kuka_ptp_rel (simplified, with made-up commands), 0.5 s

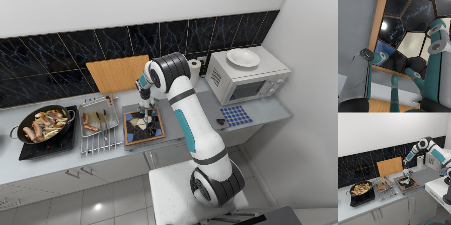R joints -17 49 90 0 41 -41, 625 169 99, 0 0 -100, 54 84 0, 56, tips 0 -37 146, 105 -34 136, 21 29 146, -21 28 147, -106 -34 135. Torso joints 861. Base. Camera 15 171 898, 57 -14 -81, -24 -97 0

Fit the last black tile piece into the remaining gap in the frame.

PTP_REL {A1 3.38, A2 -5.19, A3 6.40, A4 -0.06, A5 -1.16, A6 -2.37}
GRIP(71.2)
SET_index({index_x 4.2, index_y -1.9, index_z -4.2})
SET_little({little_x -1.9, little_y 0.0, little_z -0.8})
